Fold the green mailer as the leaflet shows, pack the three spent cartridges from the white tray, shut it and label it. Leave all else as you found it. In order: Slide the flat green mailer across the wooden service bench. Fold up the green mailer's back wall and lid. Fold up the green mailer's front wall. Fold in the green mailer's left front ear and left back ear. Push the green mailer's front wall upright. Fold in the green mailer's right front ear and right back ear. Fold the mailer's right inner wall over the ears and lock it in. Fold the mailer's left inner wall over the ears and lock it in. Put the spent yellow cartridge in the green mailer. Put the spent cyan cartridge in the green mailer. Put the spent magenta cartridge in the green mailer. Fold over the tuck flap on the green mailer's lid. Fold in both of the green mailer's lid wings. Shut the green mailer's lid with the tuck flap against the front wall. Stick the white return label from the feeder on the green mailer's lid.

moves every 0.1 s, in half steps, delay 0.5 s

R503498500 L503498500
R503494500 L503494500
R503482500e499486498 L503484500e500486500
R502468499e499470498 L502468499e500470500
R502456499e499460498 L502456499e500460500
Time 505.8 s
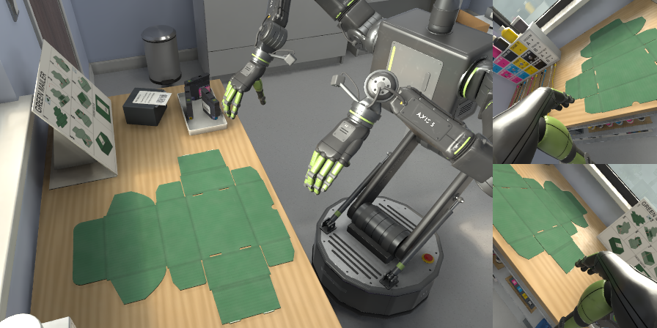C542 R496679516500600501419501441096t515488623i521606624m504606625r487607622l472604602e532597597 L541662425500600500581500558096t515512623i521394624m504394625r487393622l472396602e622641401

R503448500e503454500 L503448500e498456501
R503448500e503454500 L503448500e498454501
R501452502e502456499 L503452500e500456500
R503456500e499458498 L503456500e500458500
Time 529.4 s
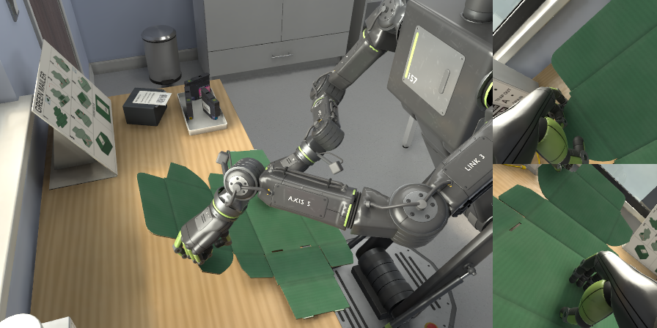C542 R515706444487599492405485471040t514512625i521566625m504568624r488567622l473569609e558675531 L473681386508600503595491529026t516480606i516422609m506457574r490460566l478461560e564632366

R498514501501500504500m500498502l500497500 L548460519500502503500i501506496
R500514503499500508500i500499502m500498502 L554462520500502503500
R502516503494500516500i500499501m500497501 L561466523500500503500m500499502e525490472
R506518505491500531500t501514499i500501500m500501500 L568470525e525488472
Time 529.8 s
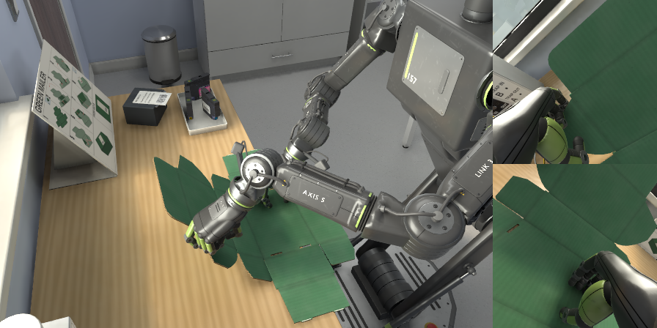C542 R513707444502600496404501471034t515512624i521560624m504562624r488559622l472562609e553673527 L479675389503600501595497530024t516480606i516426608m506457573r490460566l478461560e569632359

R507520507489502543500t502533495i500492496m501497498 L573478526
R507524510488502548500t505548487i499484492m501493496 L579492527499502498500m499498503
R503530510487502551500t506552484i499483492m501491496e549514534 L580504529500502503500
R496530505488502545500t505539485i500488495m500492497 L564512523499502506500i501507497m499498503
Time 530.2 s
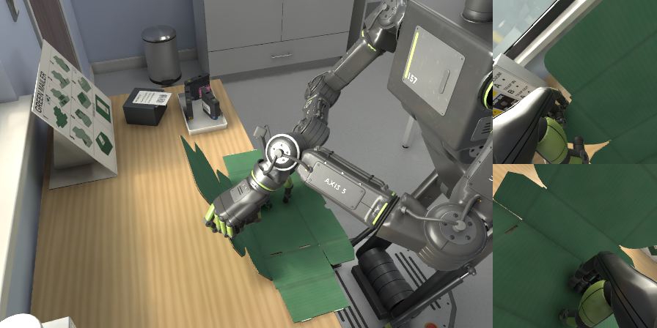C542 R512706443497600495405496470033t515509624i520556625m504557624r488557622l472559609e553674527 L489668392500600500596500529024t516480606i516426608m506457573r490460566l478461560e573631354

R501510502493500525500t504521491i501487495m500495499 L533504511m500499502
L511500505i500502499
R500506503500500503500t501492507i504505503m500506504 Li500501500m500500502
Rt501493506
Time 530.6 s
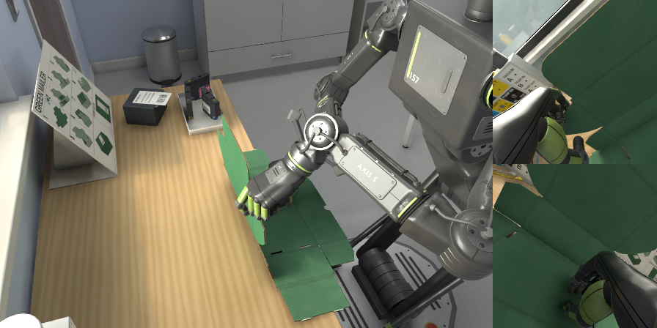C542 R514706444470594487410467472000t515537620i520547620m505552622r488557622l472559609e560676533 L506663397497600499595503530024t516480606i517427606m506456574r490460566l478461560e579630349

R500508503t502504500i501496498m500501500 Li500500501m500500501
Rt501492504i500501500m500502501
Rt501490504i500501500 Li499500501
Rt501487505m500502501 Li499499501
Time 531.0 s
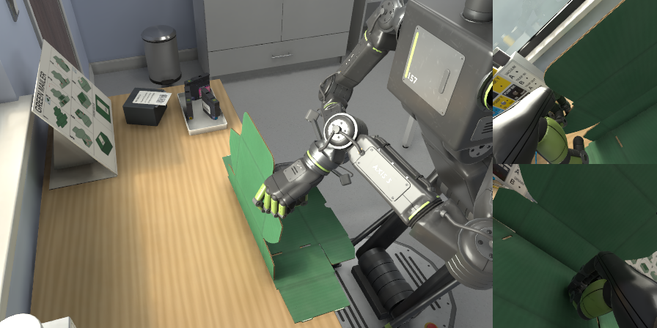C542 R513707444456588482416453474000t514544619i519551623m504550622r488557622l472559609e565677536 L512664399495600499596505529023t516480606i517429605m506456575r490460566l478461560e584631346

Rt501485505 Lm501500499
R500500500500500500500t502484505 L500498500m501501499
R501500502t502483505 Li499499500
Rt502483504
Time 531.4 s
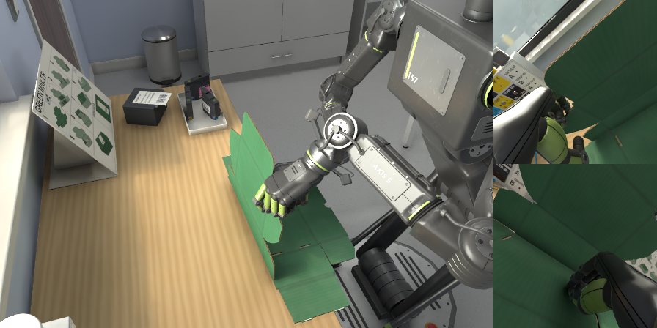C542 R514707444455588482416452474000t514546621i521556625m504555625r488557622l472559609e565677536 L512664399495600499596505529023t516480606i517429607m506456576r490460566l478461560e584631346

Rt502483503
Rt501483503 Li500499500
Rt501482503 Lm499500499
R506512501500500500500 L508500504500500503500
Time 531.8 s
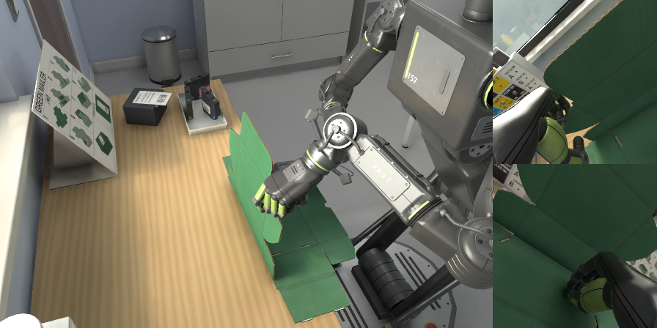C542 R513706444455587482417451474000t515542623i521556625m504556626r488557622l472559609e565677536 L511664399495600499596505529024t516480606i516427608m507456575r490460566l478461560e584631346

R510520503499500508500t501482503 L524502510497500507500
R512528503498500514500t501482504 L543506516495498511500i500501500
R512528503497500517500 L564514520492498520500
R508524504496500515500t500478505 L576524524489500530500i500502500
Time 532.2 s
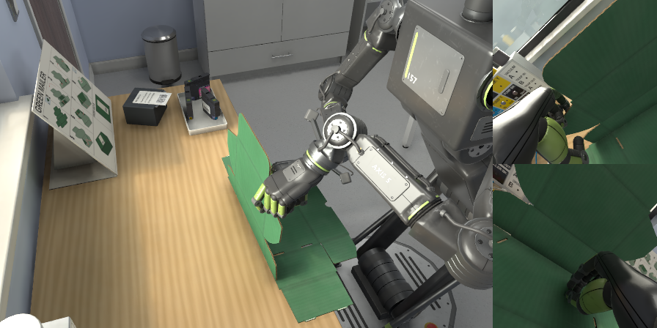C542 R513705444454587482417451474001t516540624i521556625m504556626r488557622l472559609e565677536 L511664399495600499596505529024t516480606i516426608m507457575r490460566l478461560e584631346

Rt500475505 L579538524489500535500m500500501
Rt500473505 L575548522486500539500e548554502
Rt500471505 L567552521488500541500e550556508
Rt500470505 L557556518488500541500e549558514
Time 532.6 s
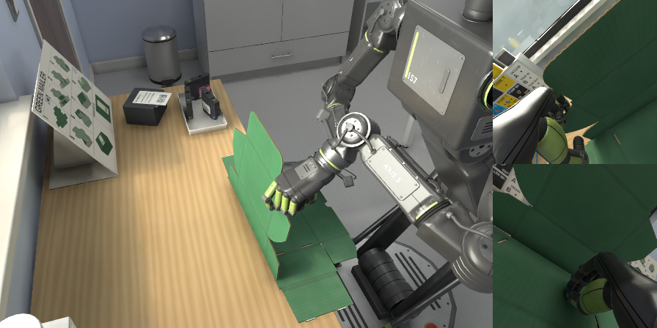C542 R514706444447582480421444476000t516543622i521556625m504556626r488557622l472559609e567678537 L518664401488599496595512530025t516480606i516425608m506457574r490460566l478461560e586633345

Rt500469505 L548558515486500539500
Rt500468505 L537554513489500535500
R501520502503500498500t500466505 L520534508494502522500
Rt499465505 Li500501499
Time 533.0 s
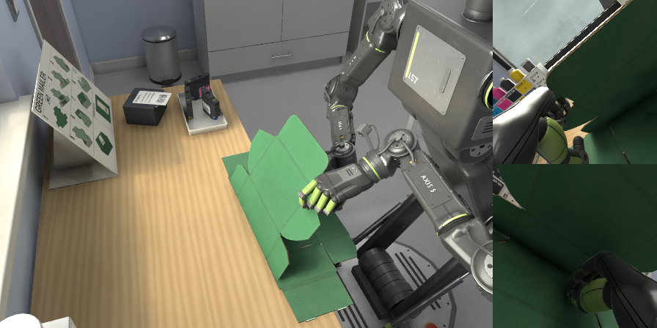C542 R514706444442579478425438477000t516544622i521557625m504556626r488557622l472559609e570678537 L534673406461591488587541527024t516480606i516426608m506457574r490460566l478461560e596642345

Rt499464505
Rt499463504
Rt499462504 L493498497500500493500i500504499
Rm499500499 L477476492505498476500
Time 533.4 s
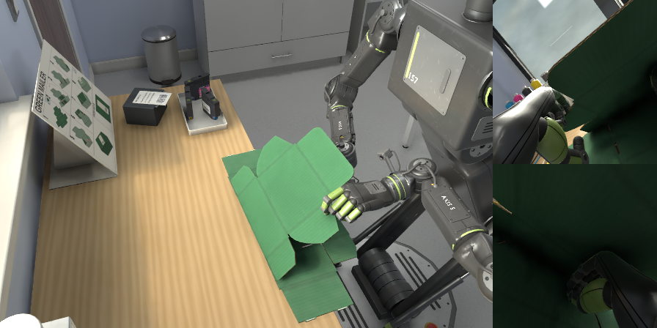C542 R514706444442578478425438477000t516544622i521557625m504556626r488557622l472559609e569679537 L543683408438576481572565523025t516480606i516425608m506457574r490460566l478461560e605654348

L458452486510498463500
L441444483513500456500i500503500e458454486
R503524500 L433446482512502455500e454456491
Rt500465503m501500501 L419448477513502453500i500501500m500499501e446454497
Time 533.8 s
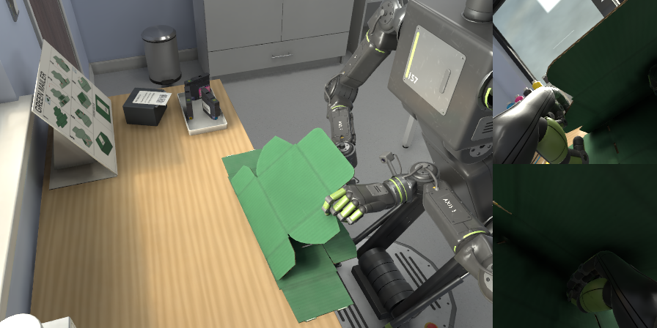C542 R514706444441578478425437477000t516543623i521556625m504556626r488557622l472559609e570679537 L543683409437575481572566522025t516480606i516424608m506457574r490460566l478461560e607655348

L405450475514500455500
L393462471514500458500
Rt501466504 L383478468511502465500i500499500
Rt501466504 L377498466508502477500i500498500
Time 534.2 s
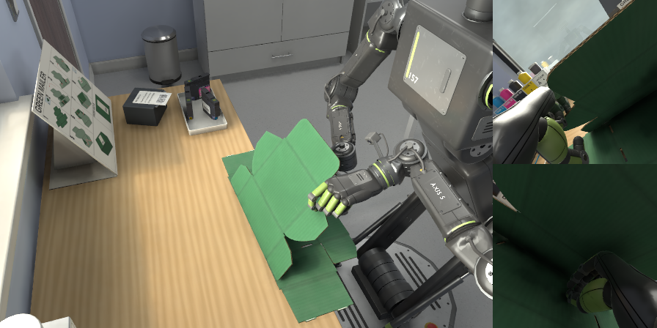C542 R514706444441578478425437477000t515542623i521556625m503556625r488557622l472559609e569678537 L534673405460591487586542527023t516480606i517428607m506457574r490460566l478461560e600648346

Rt501465504 L379516459505500486500
L413524434
L455522407
Rt500465505 L503514387
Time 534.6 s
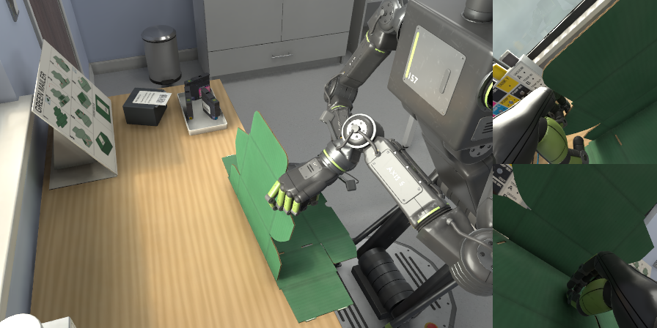C542 R514706444441578478425438477000t515541622i521556625m504556626r488557622l472559609e569679537 L514664399490599497595510530023t516480606i517428607m506456574r490460566l478461560e587638347

L535506388
L531502431500500500500
Rt500466505 L511500477
L500500500
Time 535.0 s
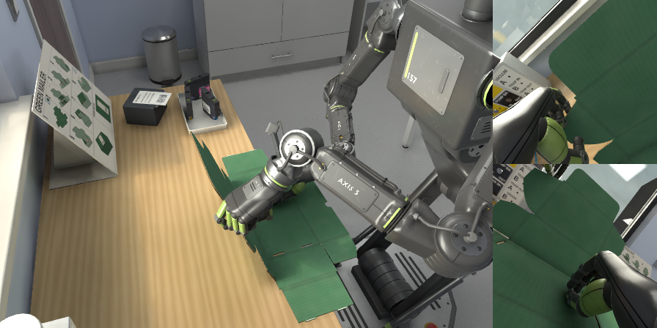C542 R514706444442578478425438477001t516541622i521556625m504556626r488557622l472559609e569679537 L492667388500600500596500529024t516480606i517426607m506456574r490460566l478461560e577635352

Rt502466504
hold
hold
Rt501465504 L501502502
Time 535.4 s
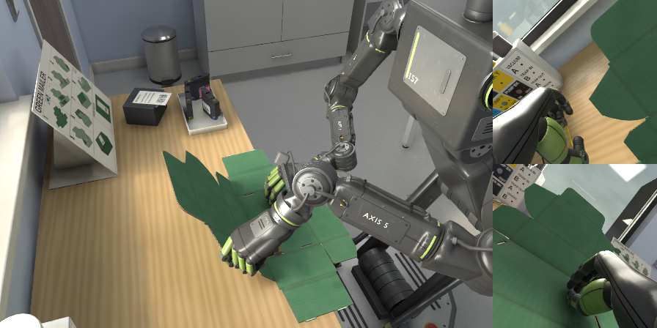C542 R514706444441578478425438477000t515541622i521556625m504556626r488557622l472559609e569679537 L497668369500600500596500529024t516480606i517426607m506456574r490460566l478461560e588634344

L501502504
hold
hold
hold
Lt500500501i500499502
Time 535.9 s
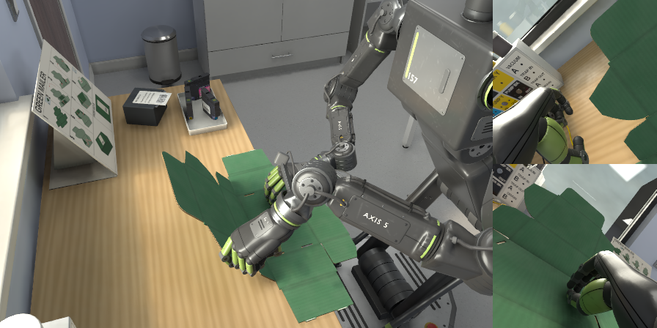C542 R514706444442578478425438477000t516541622i521556625m504556626r488557622l472559609e569679537 L496668369500600500596500529024t516480606i517426607m506456574r490460566l478461560e588634344

Rt502465504 Lt501505508i499492510m500500511r500501505l501501501
Lt502515516i501481517m499491532r499499525l502505512
Lt500525515i502475513m498462546r497473550l499490538
Rt502466505 Lt499525508i504481506m498441537r497443549l494457546
Rt502467505 Li504492501m499449517r499443528l491438529
Lt498506499i503495499m500472502r500464505l494450505
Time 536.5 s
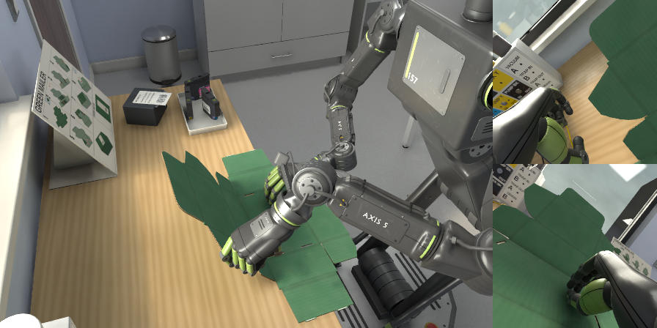C542 R514706444442578478425438477000t516541622i521556625m504556626r488557622l472559609e569679537 L497668370500600500596500529025t516480606i517426608m506456574r490460566l478461560e588634344

Lt499503499r500481498l499473493
Rt502468505 Lr500490498l500489495
Li500499500m500499500l500494497
hold
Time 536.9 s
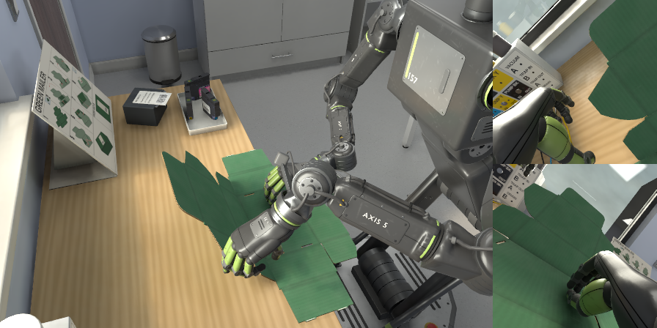C542 R514706444442578478425438477000t516541622i521556625m504556626r488557622l472559609e569679537 L496668370500600500596500529079t517504624i518399625m504422623r488435617l478451600e588634344

hold
hold
Rt502467504
hold
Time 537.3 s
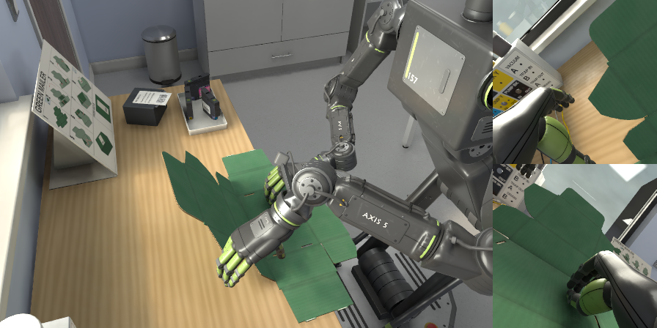C542 R514706444442578478425438477000t516541622i521556625m504556626r488557622l472559609e569679537 L496668370500600500596500529096t515512623i521394624m504394625r487394622l472398603e588634344

hold
R507504503t502455502i500510500m500510500r500509500l500508500 L539542516497506510500
R510484503t501452501 L578582533494514519500
R511478502502490496500t500455500r500508500l500508500 L596576541493516525500
R510482500507480493500 L595544543495512528500
R501486502513464488500t498476498e448460540 L592524542493506532500
R494486499517450483500t498486499e423438551 L588514543493502535500
